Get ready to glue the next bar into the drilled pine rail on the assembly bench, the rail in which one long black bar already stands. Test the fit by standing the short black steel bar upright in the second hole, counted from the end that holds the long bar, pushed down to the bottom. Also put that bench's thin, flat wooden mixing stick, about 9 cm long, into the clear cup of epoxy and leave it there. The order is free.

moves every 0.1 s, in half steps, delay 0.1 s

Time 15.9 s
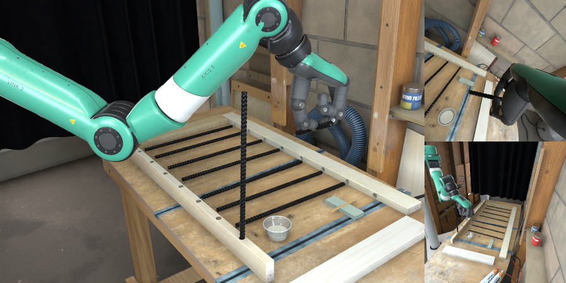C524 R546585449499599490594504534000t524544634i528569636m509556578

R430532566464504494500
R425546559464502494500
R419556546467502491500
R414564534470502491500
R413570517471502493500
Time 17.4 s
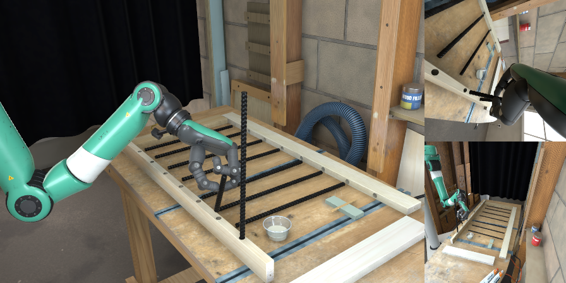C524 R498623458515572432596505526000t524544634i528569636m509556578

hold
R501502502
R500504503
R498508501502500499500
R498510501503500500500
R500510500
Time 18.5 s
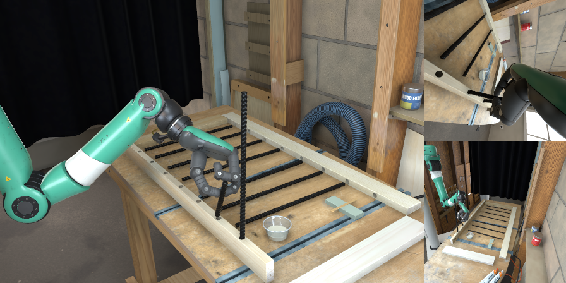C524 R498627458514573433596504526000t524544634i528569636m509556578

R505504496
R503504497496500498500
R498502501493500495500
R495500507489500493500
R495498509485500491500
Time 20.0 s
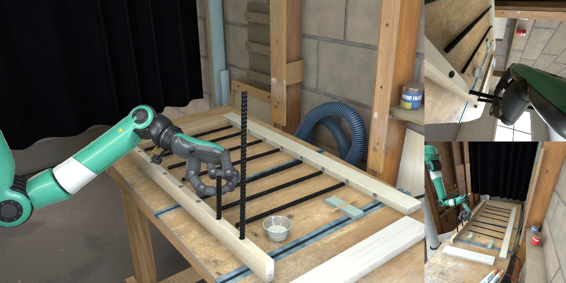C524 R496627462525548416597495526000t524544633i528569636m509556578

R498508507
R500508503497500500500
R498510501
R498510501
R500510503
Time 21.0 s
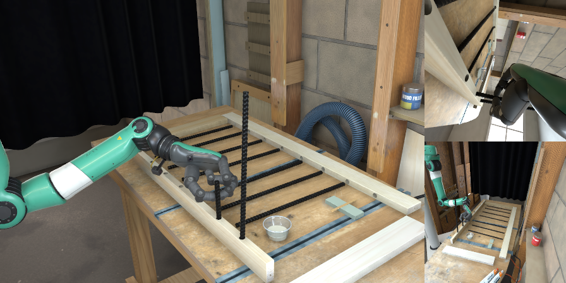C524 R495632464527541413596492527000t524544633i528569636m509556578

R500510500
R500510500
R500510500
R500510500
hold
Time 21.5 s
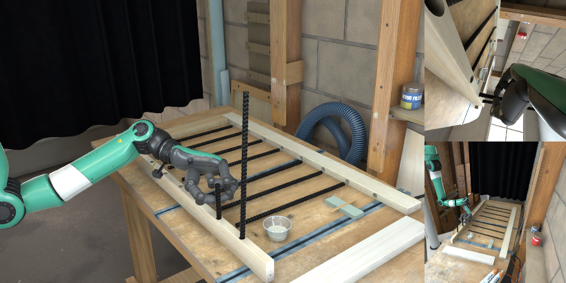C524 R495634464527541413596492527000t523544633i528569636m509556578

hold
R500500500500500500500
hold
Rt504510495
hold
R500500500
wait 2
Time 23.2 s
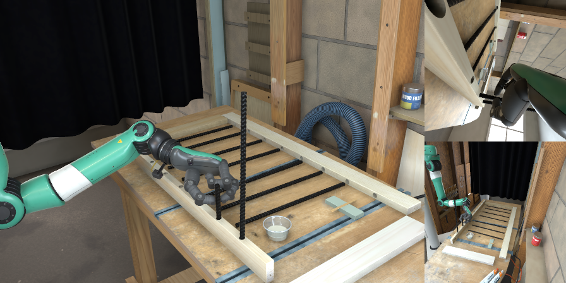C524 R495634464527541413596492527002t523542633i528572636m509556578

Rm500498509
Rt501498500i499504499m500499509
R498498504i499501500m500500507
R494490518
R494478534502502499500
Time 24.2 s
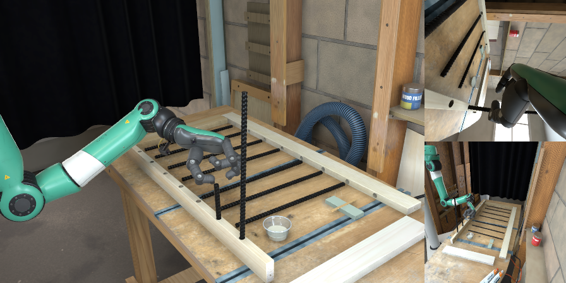C524 R498626476522551417597485517012t524535633i526581635m509554592

R553498511531520490500
R555502507531520490500
R558504504530520489500
R558506501530520489500
R557510503531518490500
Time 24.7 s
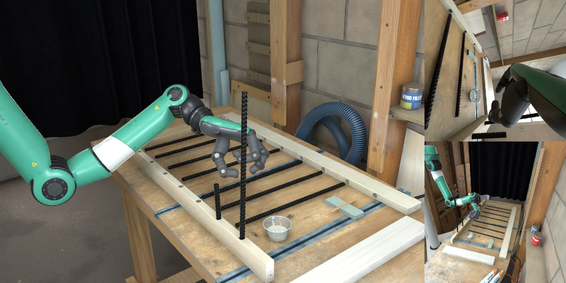C524 R513626479513571430596474491012t524535633i526581635m509554592

R558510501530518489500
R558510501530520489500
R558512499530520489500
R558512499530518489500
R556512498530518489500
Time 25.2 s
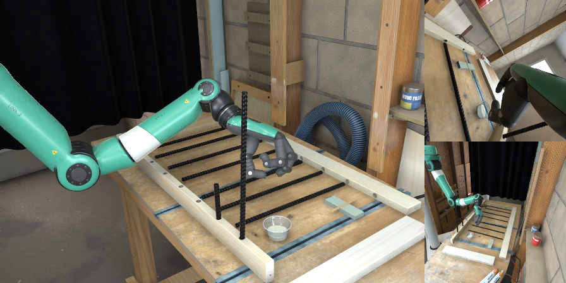C524 R529630480509587451589471465012t524535633i526581635m509554592

R556514498530520489500
R557514497530520489500
R556516498530520489500
R554516497530520489500
R553518498530520489500
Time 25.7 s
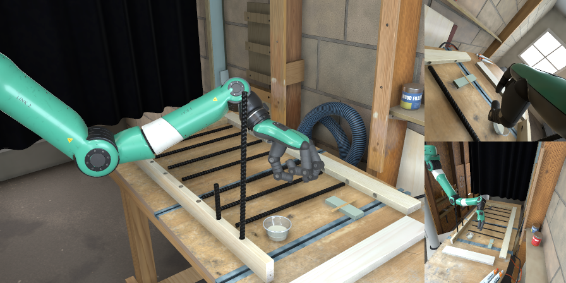C524 R545635481510596475577476441012t524535633i526581635m509554592

R551520497530520489500
R551524497531520490500
R549526496531520490500
R544528497528518490500
R537534498525516490500
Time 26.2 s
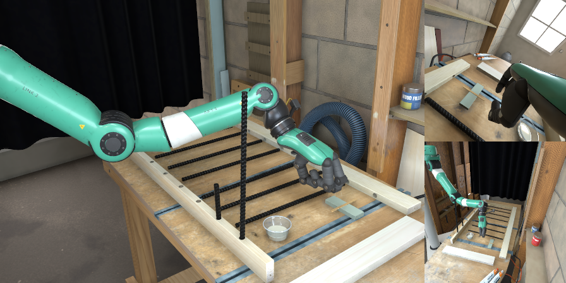C524 R560641481517599500561490422012t524535633i526581635m509554592

R532538497521514491500
R520538499513508494500
R508534501507504496500
R503518500
hold
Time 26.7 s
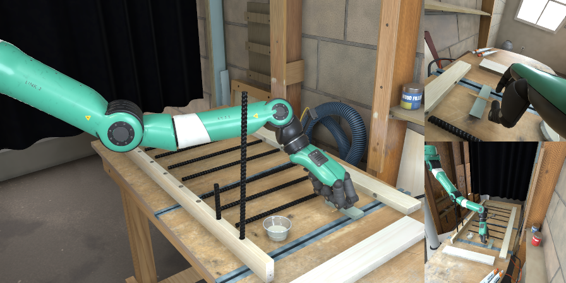C524 R567651481523596514552500415012t524535633i526581635m509554592

hold
hold
R502512499500496500500
R504522499500492500500
R504524499
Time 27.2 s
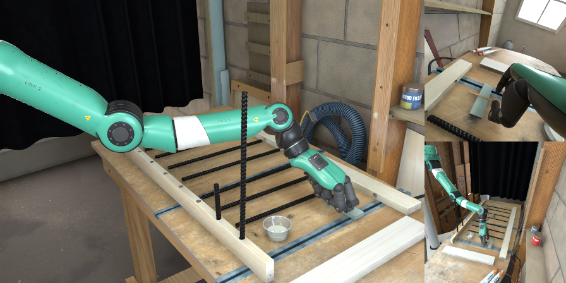C524 R567653481523596515554500416012t524535633i526581635m509554592

R500522500500498500500
R498514501
hold
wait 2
Rt500503500i500497500
Rt500505500i500495500
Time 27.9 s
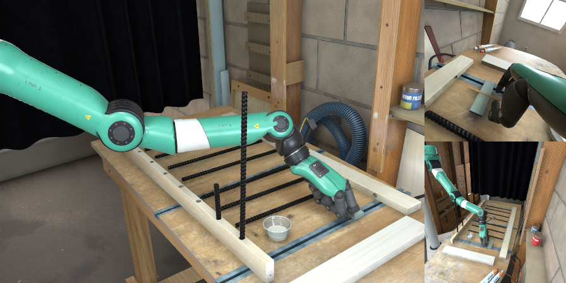C524 R568657481523596515555500417012t524535633i526581635m509554592

hold
Ri501495500
Ri501495500
Rt500502500i501495500
Rt500503500i500495500
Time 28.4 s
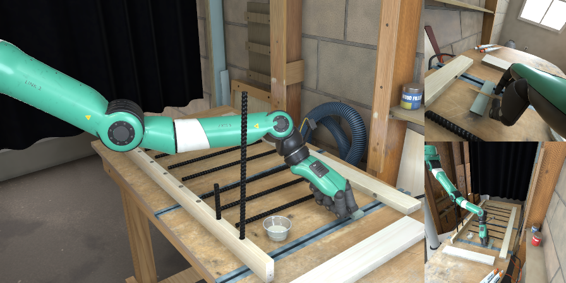C524 R568657481523596515555500417003t524540633i527574636m509554592

Rt500504500i500495500
Rt500504500i500495500
Rt500504500i500495500
Rt500504500i500497500
Rt500504500
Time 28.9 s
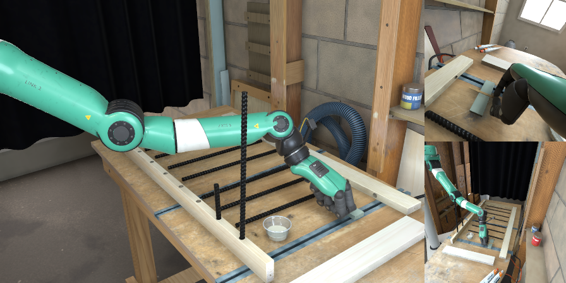C524 R568657481523596515555500417000t524546633i528566636m509554592

Rt500505500
Rt500501499i500498499
Rt501502498i501495498m500500498
Ri501495497m500500496
Rt501504498
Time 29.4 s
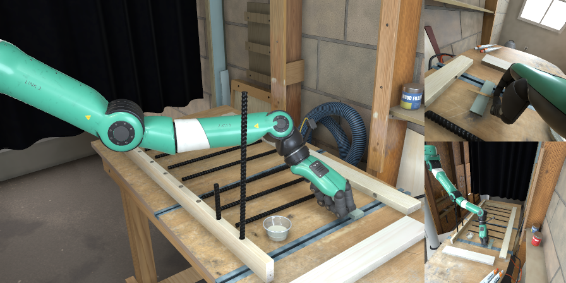C524 R568657481523596515555500417000t524547634i528566636m509554591

Ri501496498m500500496
R500496500m500500496
R500482500m500500496
R500466500
R500460500m500500496
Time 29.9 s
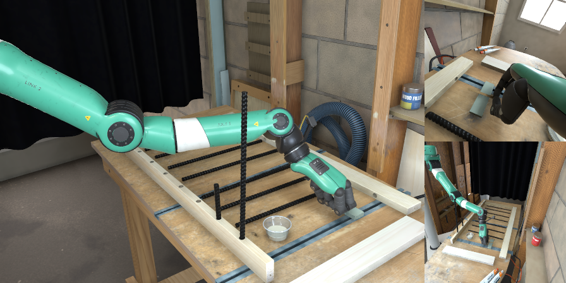C524 R568654481523596515555500417000t524546634i528565636m509554585

R500464500
R502478499
Rm500501499
hold
hold
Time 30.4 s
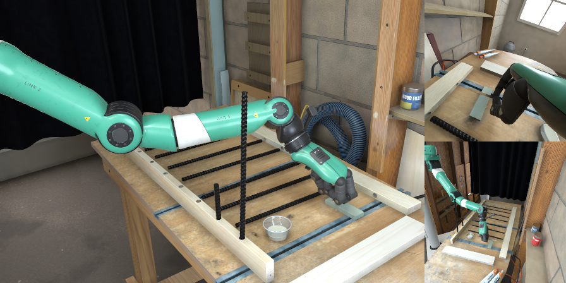C524 R568648481523596515555500417000t524546634i528565636m509555581

R492478496495498504500
R480458488490496510500
R464452478484494516500
R452458470479494522500
R444462466478492526500
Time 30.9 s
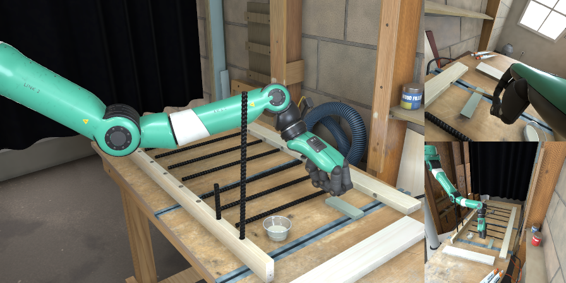C524 R563641478516598509558498418000t524546634i528565636m509555581

R440466464476492527500
R437470461474492529500
R434474461474490529500
R431476461476492530500
R430478459476492530500
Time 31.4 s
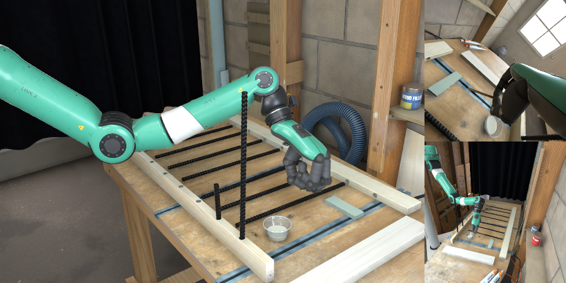C524 R543632466490598485566495425000t524546634i528565636m509555581

R429486458476492527500
R425496456478494526500
R429506458482496522500
R440514461487498516500
R457520473492500509500
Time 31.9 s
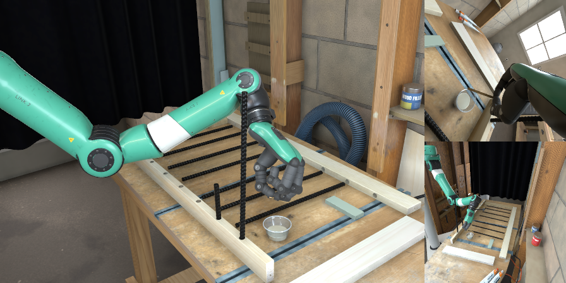C524 R523629454471590466571496430000t524546634i528565636m509555581

R474522485497500505500
R489516493
R496506498
R498500501498502501500
hold
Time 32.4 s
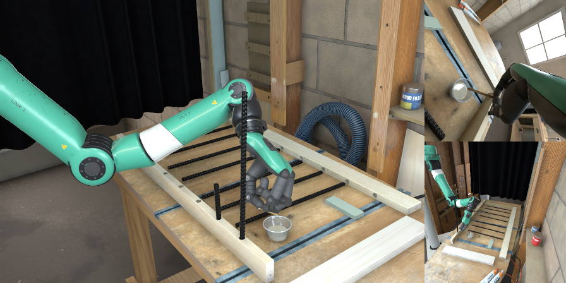C524 R518633451469588464571497430000t524546634i528565636m509555581

R500500500
R500504500
R504516502498500501500
R507532505497502503500
R506540508t501505497i500497499
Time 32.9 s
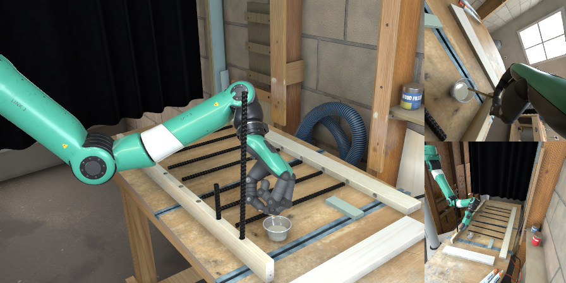C524 R519636451467587463570497429000t524546634i528565636m509555581

R506538508
R505530506
R504522505
R503512503
hold
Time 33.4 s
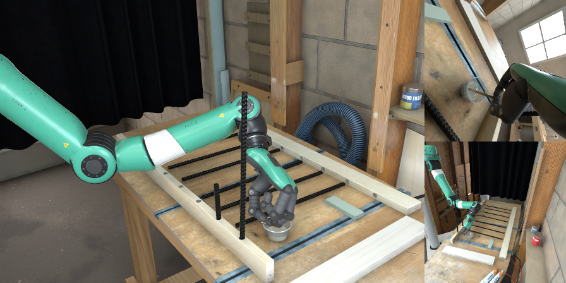C524 R520644452466587463570497429000t524546634i528565636m509555581

hold
hold
Rt501504498i500498499
Rt500501500i500499500
Rt500499500i500501500
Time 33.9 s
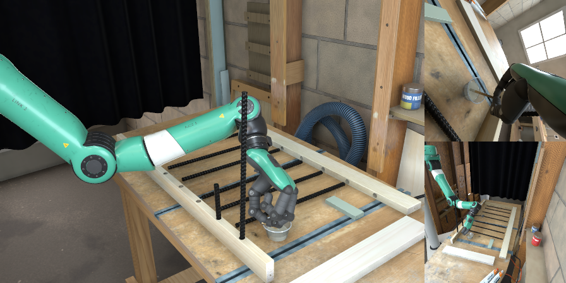C524 R520644453467587463570497429000t524546634i528565636m509555581

Rt500498500i500502500
Rt500497500i500503500
Rt500494500i499509500m500499505
Rt500489501i498513500m500500507
Rt501486499i498516499m500500508
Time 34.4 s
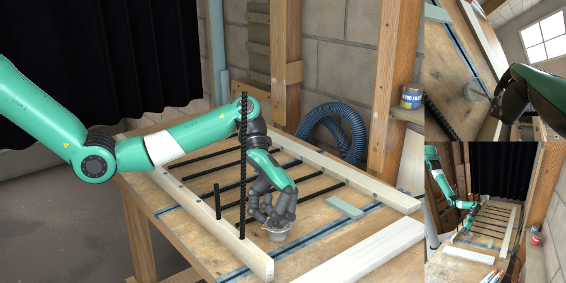C524 R520644453467587463570497429000t524543634i528569636m509555582

Rt501484500i498517499m500500507
Rt497484508i497517505
Rt496486514i497512509m500500503
Rt496492510i498506508
Rt500496503i499505506
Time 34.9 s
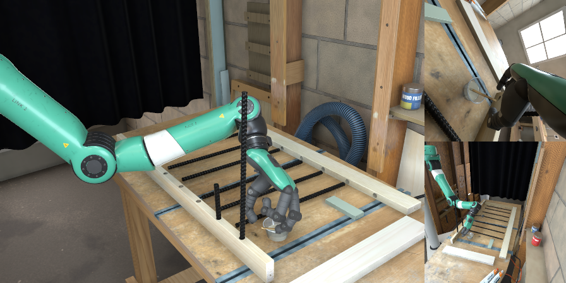C524 R520644453467587463570497429036t521519644i523596642m509554592

Ri499503503
hold
hold
R501494502
R504480505
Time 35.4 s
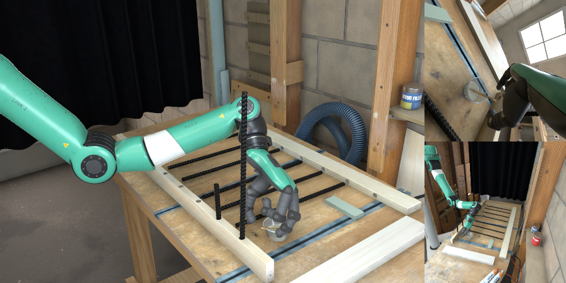C524 R520644453467587463570497429040t522517645i522599646m509554593

R508462506
R509438508
R508418509
R506416508
R505424506
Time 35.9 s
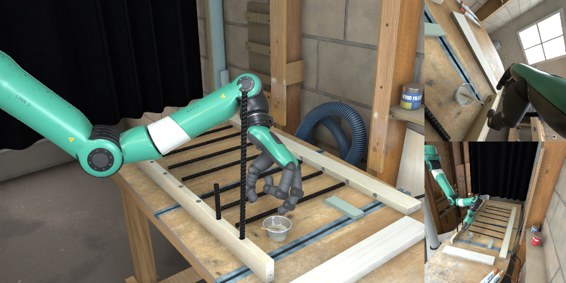C524 R522631454467587463570497429040t522517645i522599646m509554593

R503440503
R501454502
R500476500
hold
hold
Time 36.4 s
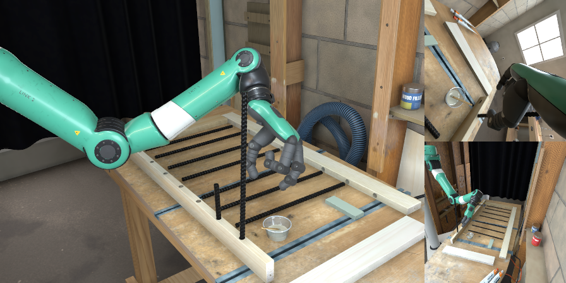C524 R523616455467587463570497429040t522517645i522599646m509554593

hold
hold
hold
hold
hold
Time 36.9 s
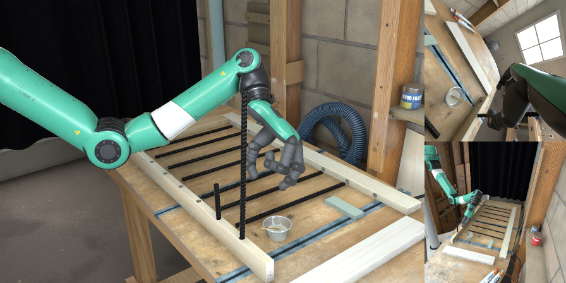C524 R523617455467587463570497429040t522517645i522599646m509554593

hold
hold
hold
hold
hold
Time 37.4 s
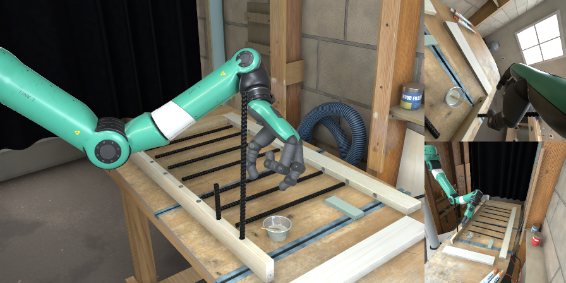C524 R523617455467587463570497429040t522517645i522599646m509554593

hold
hold
hold
hold
hold
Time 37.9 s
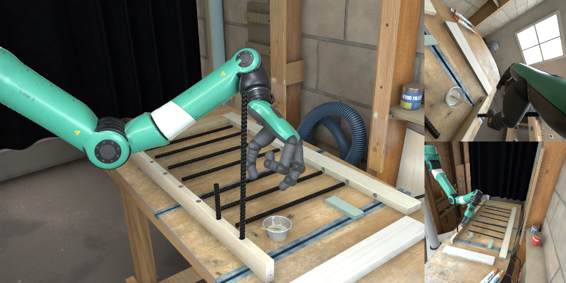C524 R523617455467587463570497429040t522517645i522599646m509554593

done
